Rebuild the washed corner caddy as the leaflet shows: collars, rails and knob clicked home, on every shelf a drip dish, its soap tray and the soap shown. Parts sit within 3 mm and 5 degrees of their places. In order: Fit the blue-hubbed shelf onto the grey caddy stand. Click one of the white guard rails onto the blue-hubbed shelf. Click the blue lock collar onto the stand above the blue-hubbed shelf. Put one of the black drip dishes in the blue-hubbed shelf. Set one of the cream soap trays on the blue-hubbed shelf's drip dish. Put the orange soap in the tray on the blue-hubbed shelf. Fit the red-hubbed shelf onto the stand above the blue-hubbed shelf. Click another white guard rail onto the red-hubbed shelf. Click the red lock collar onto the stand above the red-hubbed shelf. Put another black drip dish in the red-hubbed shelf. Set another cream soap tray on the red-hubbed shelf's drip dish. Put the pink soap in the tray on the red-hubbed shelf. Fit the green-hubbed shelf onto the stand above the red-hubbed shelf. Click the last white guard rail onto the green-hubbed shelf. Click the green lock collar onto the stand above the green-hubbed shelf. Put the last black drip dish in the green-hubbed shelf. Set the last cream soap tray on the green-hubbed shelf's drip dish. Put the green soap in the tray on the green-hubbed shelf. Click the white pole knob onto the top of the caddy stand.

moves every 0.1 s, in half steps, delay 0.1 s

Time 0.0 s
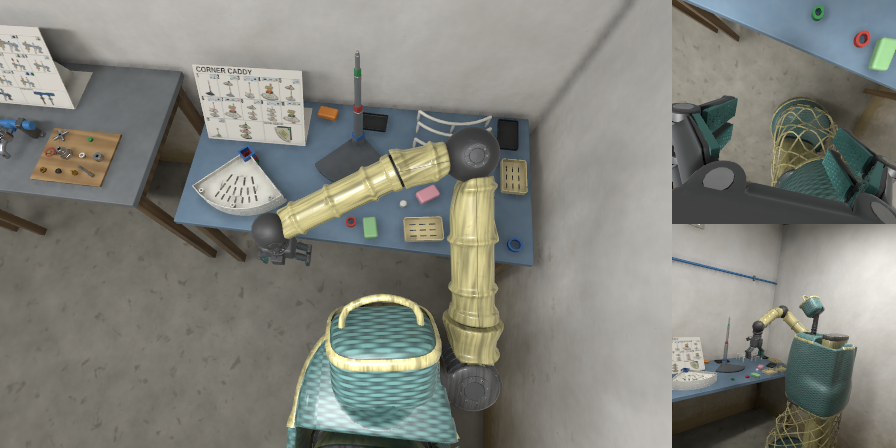C569 R447758324501600500600499492112e560671354

hold
R500496500
R500490500e500490500
R500480500e500480500
R498470498e498470500
R500462498e500464500
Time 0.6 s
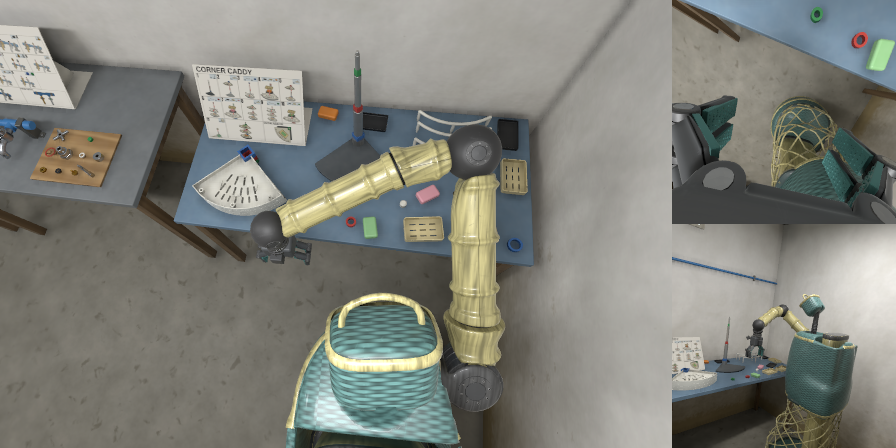C569 R447754324501600500600499492112e560669354

R500454500e502458500
R500450500e502456498
R500456500e500458498
R500460500e500460500
R500460500e500460500
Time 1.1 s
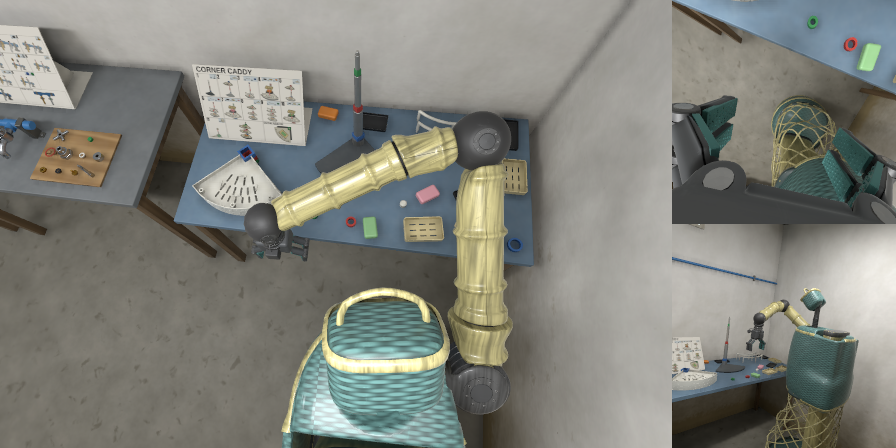C569 R447742324501600500600499492112e560658354

R500460500e500460500
R500462500e500460500
R500460500e500460500
R500460500e500462500
R500462500e500462500
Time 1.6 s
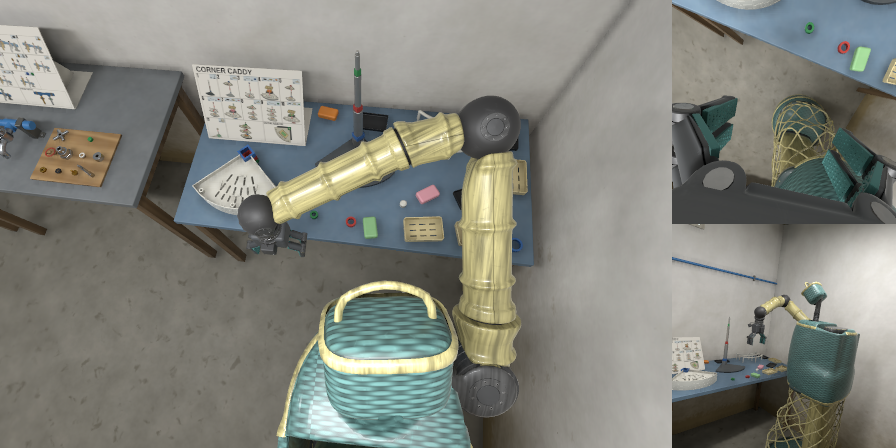C569 R447731324501600500600499492112e560647354

R500464500e498462500
R500460500e500460500
R498460500e500460500
R500460500e500462500
R500462500e500462502
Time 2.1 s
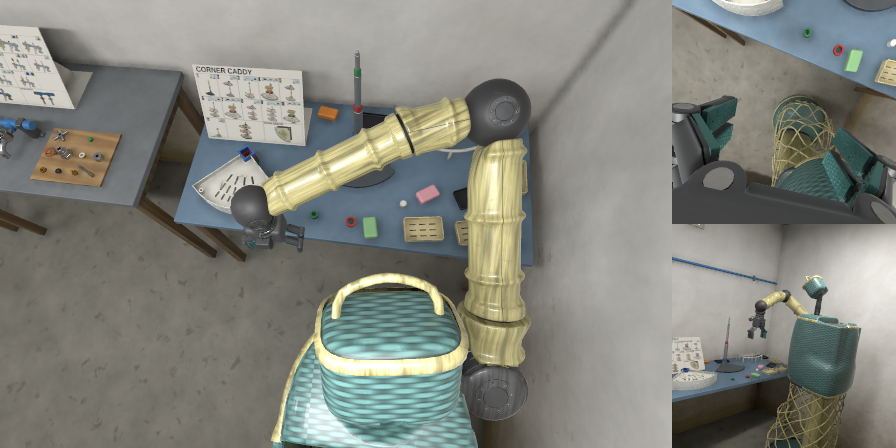C569 R447720324501600500600499492112e560636354

R500460500e500458500
R500460500e500458500
R500460498e500460500
R500460500e500460500
R500460500e500460500
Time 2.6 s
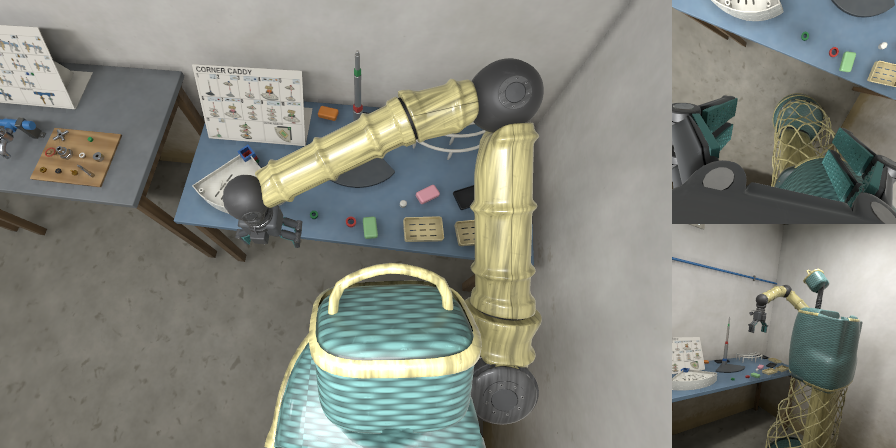C569 R447709324501600500600499492112e560625354

R500460500e500460500
R498462500e498462502
R498470500e496462502
R500480500e498472502
R500488498e500486502
